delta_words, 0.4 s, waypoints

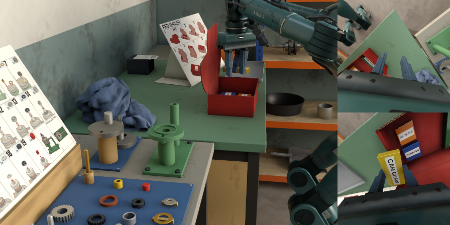R 262 408 1615, -18 98 10, -48 0 -88, 44. L 196 324 1236, 0 100 0, -91 1 -42, 37. Base. Camera 523, -1 34 94, 100 3 0

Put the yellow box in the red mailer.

R left 33 down 9 near 127 ccw 13 close 6 L right 0 tipaway 0 B500500500
